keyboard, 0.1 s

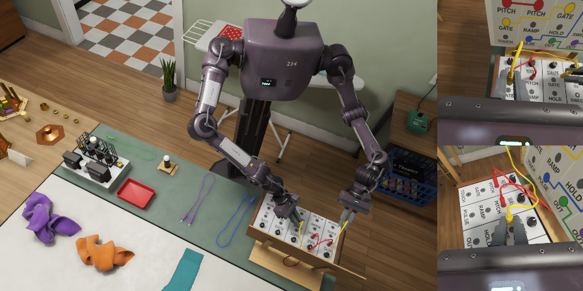R 405 1148 471, 60 62 -50, -64 0 -77, 10. L 559 1080 441, -30 70 -64, -91 1 42, 11. Base. Camera 1277, 5 80 59, 100 -7 0

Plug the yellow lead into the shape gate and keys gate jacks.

R> f4 x10 L> x10
